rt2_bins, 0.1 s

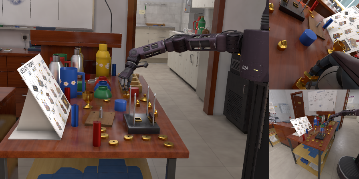R 475 -527 825, 0 0 -100, 84 54 0, 3, tips 13 32 105, 20 49 105, 5 48 105, -8 34 49, -18 33 44. Base. Camera 1244 1039 1245, -45 -86 -23, -89 45 5

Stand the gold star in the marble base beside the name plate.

0 131 139 138 128 128 123 255 128 128 128 128 128 128 128 128 128 128 128 128 128 128 128 128 128 128
